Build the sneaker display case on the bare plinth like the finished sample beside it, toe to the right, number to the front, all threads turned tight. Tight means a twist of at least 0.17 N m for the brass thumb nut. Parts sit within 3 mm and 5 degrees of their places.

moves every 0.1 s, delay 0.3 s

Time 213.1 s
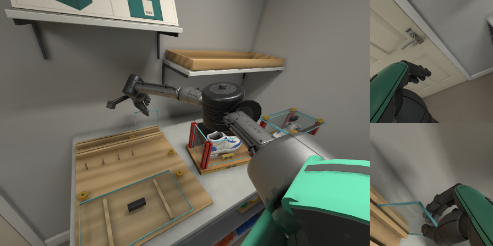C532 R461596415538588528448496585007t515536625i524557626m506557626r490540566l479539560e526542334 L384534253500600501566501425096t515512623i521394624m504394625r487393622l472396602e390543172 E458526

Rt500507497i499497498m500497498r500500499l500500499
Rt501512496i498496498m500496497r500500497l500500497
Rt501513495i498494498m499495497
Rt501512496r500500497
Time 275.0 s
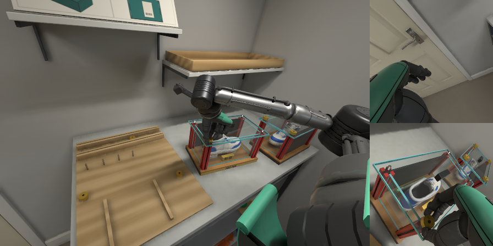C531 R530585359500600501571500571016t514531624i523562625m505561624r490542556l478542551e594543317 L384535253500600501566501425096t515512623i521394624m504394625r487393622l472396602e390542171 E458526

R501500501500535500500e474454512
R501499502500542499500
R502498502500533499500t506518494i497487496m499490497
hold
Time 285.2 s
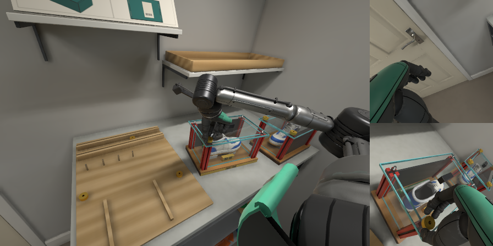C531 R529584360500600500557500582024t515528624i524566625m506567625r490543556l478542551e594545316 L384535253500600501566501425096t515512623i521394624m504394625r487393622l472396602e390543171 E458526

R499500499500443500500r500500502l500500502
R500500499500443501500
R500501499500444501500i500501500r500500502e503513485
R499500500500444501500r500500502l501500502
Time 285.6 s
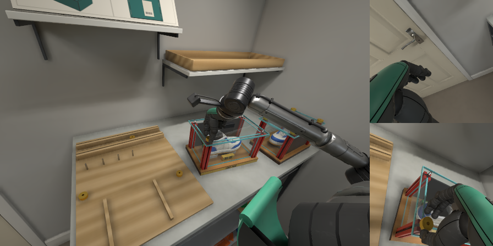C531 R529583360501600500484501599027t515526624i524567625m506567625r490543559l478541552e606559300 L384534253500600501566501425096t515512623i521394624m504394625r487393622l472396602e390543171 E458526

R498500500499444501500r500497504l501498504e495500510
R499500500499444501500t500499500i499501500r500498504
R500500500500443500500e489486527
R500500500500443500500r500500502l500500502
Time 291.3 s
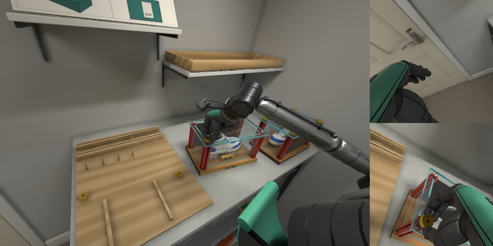C531 R530585359499600499478500598015t513532623i524563625m506560624r490543556l478542551e608560295 L384535253500600501567501425096t515512623i521394624m504394625r487393622l472396602e390543171 E458526

Rt501499500i500502500m500502500
Rt502499500i500503500m500502500
Rt502498500i500504500m500504500
Rt504491500i500509500m500510500r500498504l501498502
Rt504491500i500506500l501497503
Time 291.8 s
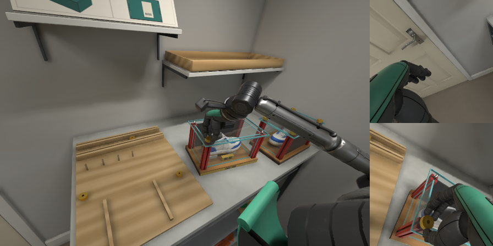C531 R529585359499600500477500597019t511529624i524564625m506562624r490543556l478542551e608559296 L384535253500600501566501425096t515512623i521394624m504394625r487393622l472396602e390543171 E458526

Rt502493501m500506501r500498507l500499504
Rt501498501i500501501r500500504l500499503
Rr500500503l500500502
R500499500t500502500r500500502l500500502
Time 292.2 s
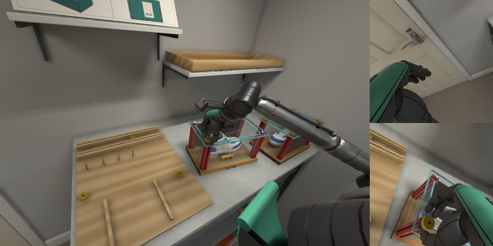C531 R529585359500600499477500597035t514522624i524572625m506571624r490542558l479540553e608559296 L384535253500600501566501425096t515512623i521394624m504394625r487393622l472396602e390543171 E458526

hold
R500498500r500500502l500500502
R500494500
R500489500r500500502l501500502
R494486499500498500500r500499501
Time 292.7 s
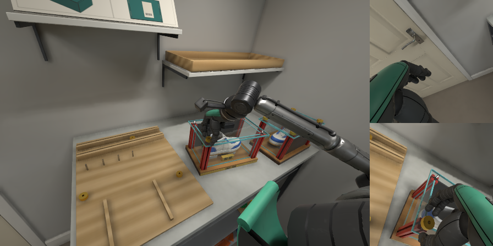C531 R529585359500600499477501597037t515521625i524573626m506573625r490541564l478539557e608559296 L384535253500600501566501425096t515512623i521394624m504394625r487393622l472396602e390543171 E458526

R485486497500494499500
R471493495500489499500l500500501
R459503493500485500500
R457517492499483500500
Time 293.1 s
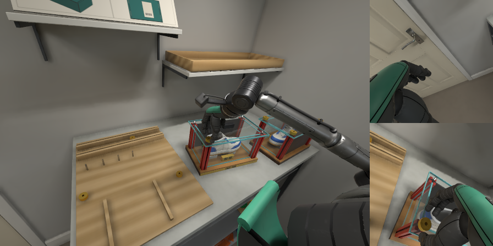C531 R528581359500600499476500597037t515521625i524573626m506573625r490541566l479539559e607558298 L384535253500600501567501425096t515512623i521394624m504394625r487393622l472396602e390543171 E458526

R462530492499482500500
R472540491500483500500
R482546489501483501500e499504499
R490547488501483501500
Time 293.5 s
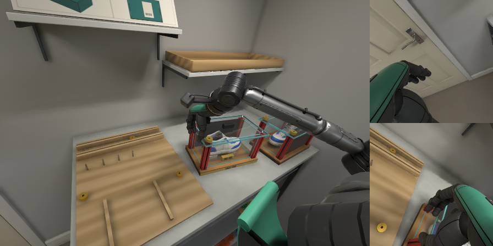C531 R514582357501600499459501591037t515521625i524573626m506573625r490540566l479539560e603552306 L384535253500600501567501425096t515512623i521394624m504394625r487393622l472396602e390543171 E458526

R495546488500484501500
R498539491500487500500
R500527495500491500500
R500514499
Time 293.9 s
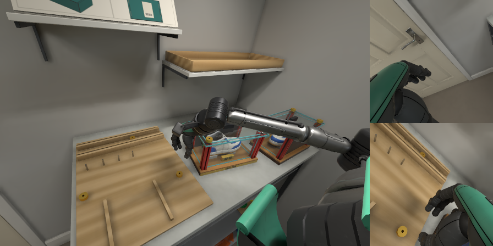C531 R506599353501600499438501579037t515521625i524573626m506573625r490540566l479539560e602552307 L384535253500600501566501425096t515512623i521394624m504394625r487393622l472396602e390543171 E458526

R500506500500498501500
R500501500
hold
hold
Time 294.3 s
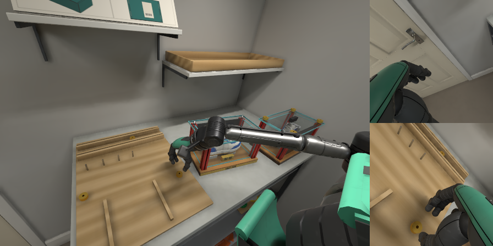C531 R505611350502600499428502570037t515521625i524573626m506573625r490540566l479539560e602552307 L384535253500600501566501425096t515512623i521394624m504394625r487393622l472396602e390543171 E458526

R501506500
R502513500500501500500
R502521499
R502523499500501501500e498494504
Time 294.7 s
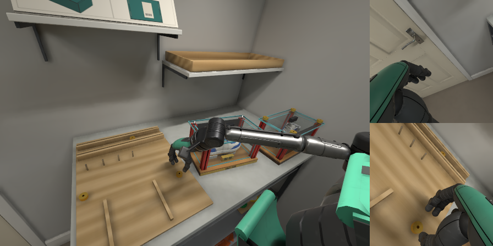C531 R505611350501600499428501569037t515521625i524573626m506573625r490540566l479539560e603552306 L384535253500600501567501425096t515512623i521394624m504394625r487393622l472396602e390543171 E458526

R501521499
R501514500
R500507500
hold
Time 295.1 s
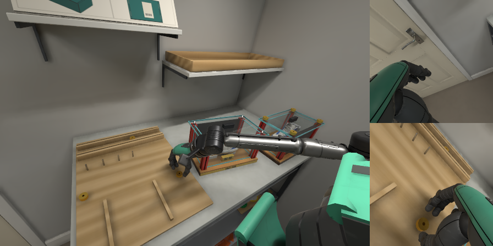C531 R506618350501600499428501570037t515521625i524573626m506573625r490540566l479539560e602551307 L384535253500600501567501425096t515512623i521394624m504394625r487393622l472396602e390543171 E458526

hold
hold
Rt500506500i500494500m500495500
hold
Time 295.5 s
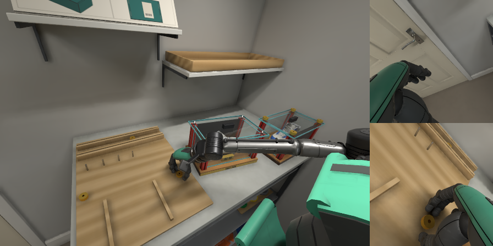C531 R506622350500600499429501570037t515521625i524573626m506573625r490540566l479539560e601550308 L384535253500600501566501425096t515512623i521394624m504394625r487393622l472396602e390543171 E458526

Ri500493500m500495500
Rt500505500i500493500m500495500
Rt500505500i500493500m500495500
Ri500493500m500495500
Rt500502500i500497500m500495500
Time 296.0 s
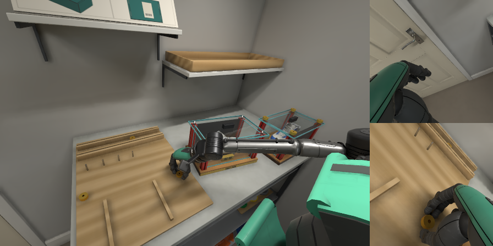C531 R506622350500600499429501570026t515527625i524566626m506567625r490540566l479539560e601550308 L384535253500600501567501425096t515512623i521394624m504394625r487393622l472396602e390543171 E458526

Rt500503499i499497499m500499499
Rt501508498i499496498m500498499r500500499l500500499
Rt501513497i499494498m500497498r500500497l500500497
R500496500500499500500t501512497l501500497
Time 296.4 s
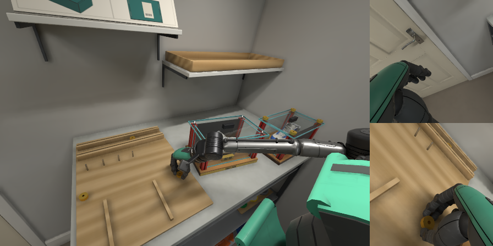C531 R506622350500600499429501570019t515528625i524561626m506563626r490540566l479539560e601550308 L384535253500600501567501425096t515512623i521394624m504394625r487393622l472396602e390543171 E458526

R500488500500498500500i499493498m500495498r500500497
R498474502500494500500r500500497l501501498
R496459505500488500500l500500498
R494449511500484500500t501511497r500500497l500500498
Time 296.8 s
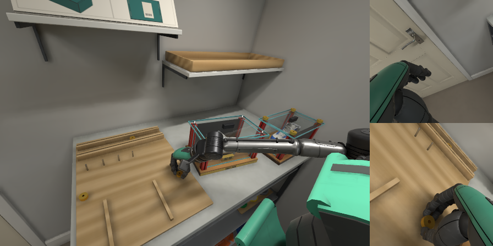C531 R506621350500600499428501569017t515531625i525561626m506563625r491540563l479539557e602550308 L384535253500600501567501425096t515512623i521394624m504394625r487393622l472396602e390543171 E458526

R492446517500481500500t501512497i498492498m500494498r500500497l500500498
R494447522500480500500l500501498
R500449527500480500500r499501498l500501498
R509452530500480500500
